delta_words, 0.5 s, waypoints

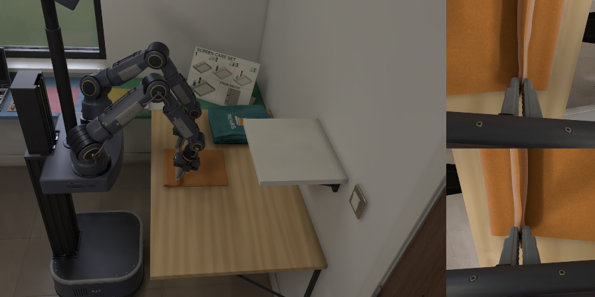R -83 1318 1345, -32 95 1, 94 31 13, 4. L -104 1317 1551, -30 95 -9, -95 -31 -10, 4. Base. Camera 2172, 6 64 76, 100 -9 0

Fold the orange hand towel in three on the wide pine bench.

R right 14 down 22 away 2 tipleft 4 close 4 L right 13 down 22 away 2 tipleft 4 close 4 B500500500
